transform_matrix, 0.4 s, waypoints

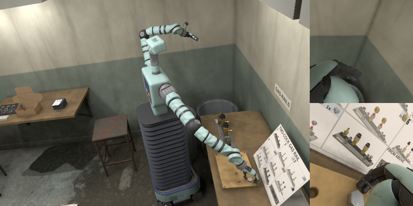R 329 -767 12, 0 0 -100, 70 -71 0, 40, tips 12 13 105, 18 66 105, 4 65 105. L 426 237 598, 65 -54 -53, -41 -84 36, 81, tips 13 10 103, 18 -89 104, 3 -89 105. Base. Camera -292 -1665 1287, 12 84 -53, 96 -24 -16
right matrix: 0.714 0.700 0.005 0.329 0.700 -0.714 0.001 -0.767 0.004 0.002 -1.000 0.012; gripper: 0.040; thumb: 0.012 0.013 0.105; index: 0.018 0.066 0.105; middle: 0.004 0.065 0.105
left matrix: 0.640 -0.410 0.649 0.426 0.016 -0.839 -0.544 0.237 0.768 0.359 -0.531 0.598; gripper: 0.081; thumb: 0.013 0.010 0.103; index: 0.018 -0.089 0.104; middle: 0.003 -0.089 0.105
base: 0.000 0.000 0.000

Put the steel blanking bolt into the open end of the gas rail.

right matrix: 0.714 0.700 0.004 0.329 0.700 -0.714 0.001 -0.767 0.004 0.002 -1.000 0.011; gripper: 0.030; thumb: 0.012 0.018 0.105; index: 0.018 0.059 0.105; middle: 0.004 0.060 0.105
left matrix: 0.641 -0.410 0.649 0.426 0.015 -0.839 -0.544 0.236 0.768 0.359 -0.531 0.598
